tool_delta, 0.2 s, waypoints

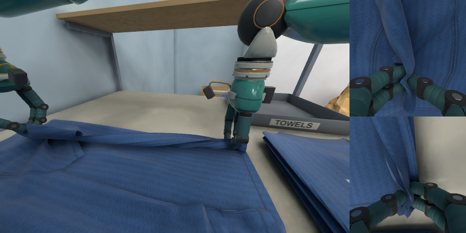R 143 177 229, 1 100 -1, 26 1 97, 2, tips 0 -9 143, 12 10 145, -12 11 145. L -363 147 246, 4 100 -2, -26 -1 -97, 0, tips 0 7 143, 12 -8 145, -12 -8 145. Base. Head 14 26. Camera 208, 0 43 90, 100 0 0

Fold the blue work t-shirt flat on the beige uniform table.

R500499501500501500498t500509496i500493498m500493497 L500506512500496500500t500493496i500507497m500508497 B500500500 E499500
